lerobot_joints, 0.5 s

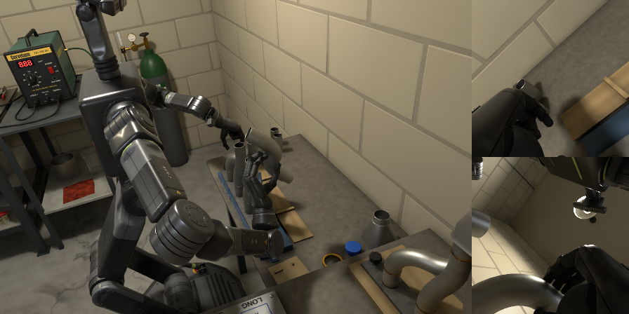R joints 31 76 -80 99 37 93 -47, 343 -285 326, 78 46 43, -63 54 57, 31, tips 16 22 124, 22 68 125, 4 69 125, -12 69 121, -27 66 109. L joints 26 52 -56 131 17 -78 62, 361 182 126, 0 1 -100, -100 7 0, 26, tips 15 -18 124, 15 -75 125, 6 -43 75, -10 -40 66, -21 -39 60. Torso joints 368. Base. Camera 69 -1062 876, 19 82 -53, 94 -31 -13
{"right_j1.pos": 31.5, "right_j2.pos": 76.2, "right_j3.pos": -79.7, "right_j4.pos": 98.9, "right_j5.pos": 37.2, "right_j6.pos": 93.0, "right_j7.pos": -47.3, "right_grip.pos": 32, "right_thumb_x.pos": 15.9, "right_thumb_y.pos": 22.4, "right_thumb_z.pos": 124.4, "right_index_x.pos": 22.0, "right_index_y.pos": 68.3, "right_index_z.pos": 125.4, "right_middle_x.pos": 4.0, "right_middle_y.pos": 68.8, "right_middle_z.pos": 125.3, "right_ring_x.pos": -11.9, "right_ring_y.pos": 69.1, "right_ring_z.pos": 121.3, "right_little_x.pos": -26.6, "right_little_y.pos": 65.6, "right_little_z.pos": 109.3, "left_j1.pos": 26.3, "left_j2.pos": 52.3, "left_j3.pos": -55.9, "left_j4.pos": 131.0, "left_j5.pos": 17.2, "left_j6.pos": -77.9, "left_j7.pos": 62.4, "left_grip.pos": 27, "left_thumb_x.pos": 14.8, "left_thumb_y.pos": -18.1, "left_thumb_z.pos": 124.1, "left_index_x.pos": 14.9, "left_index_y.pos": -75.2, "left_index_z.pos": 125.0, "left_middle_x.pos": 6.0, "left_middle_y.pos": -43.3, "left_middle_z.pos": 74.6, "left_ring_x.pos": -9.8, "left_ring_y.pos": -40.0, "left_ring_z.pos": 66.0, "left_little_x.pos": -21.1, "left_little_y.pos": -38.5, "left_little_z.pos": 59.5, "t1.pos": 368.1, "forward.pos": 0.0, "left.pos": 0.0, "turn_left.pos": 0.0}

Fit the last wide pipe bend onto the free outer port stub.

{"right_j1.pos": 24.3, "right_j2.pos": 76.8, "right_j3.pos": -83.5, "right_j4.pos": 102.8, "right_j5.pos": 48.6, "right_j6.pos": 92.4, "right_j7.pos": -41.5, "right_grip.pos": 17, "right_thumb_x.pos": 14.2, "right_thumb_y.pos": 52.3, "right_thumb_z.pos": 115.2, "right_index_x.pos": 21.0, "right_index_y.pos": 51.5, "right_index_z.pos": 120.3, "right_middle_x.pos": 4.4, "right_middle_y.pos": 59.3, "right_middle_z.pos": 121.8, "right_ring_x.pos": -11.6, "right_ring_y.pos": 67.2, "right_ring_z.pos": 121.0, "right_little_x.pos": -26.9, "right_little_y.pos": 64.5, "right_little_z.pos": 109.2, "left_j1.pos": 26.3, "left_j2.pos": 52.3, "left_j3.pos": -55.9, "left_j4.pos": 131.0, "left_j5.pos": 17.2, "left_j6.pos": -77.9, "left_j7.pos": 62.4, "left_grip.pos": 27, "left_thumb_x.pos": 14.8, "left_thumb_y.pos": -18.0, "left_thumb_z.pos": 124.0, "left_index_x.pos": 14.8, "left_index_y.pos": -75.2, "left_index_z.pos": 124.9, "left_middle_x.pos": 5.9, "left_middle_y.pos": -43.3, "left_middle_z.pos": 74.8, "left_ring_x.pos": -10.0, "left_ring_y.pos": -40.0, "left_ring_z.pos": 65.6, "left_little_x.pos": -20.9, "left_little_y.pos": -38.6, "left_little_z.pos": 59.6, "t1.pos": 368.1, "forward.pos": 0.0, "left.pos": 0.0, "turn_left.pos": 0.0}
